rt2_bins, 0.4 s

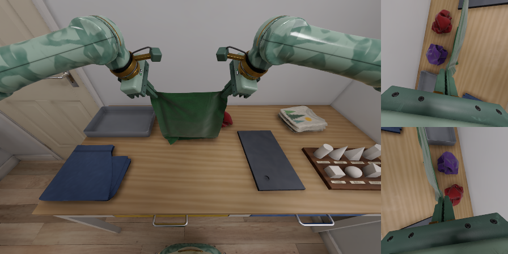R 548 -120 351, 44 28 -85, 89 0 46, 2. L 547 128 350, 43 -27 -86, -89 1 -45, 2. Base. Head 0 46. Camera 146 0 598, 70 0 -72, 0 -100 0

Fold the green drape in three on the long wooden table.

0 94 128 117 127 139 127 255 94 129 118 131 139 129 246 128 128 128 128 128
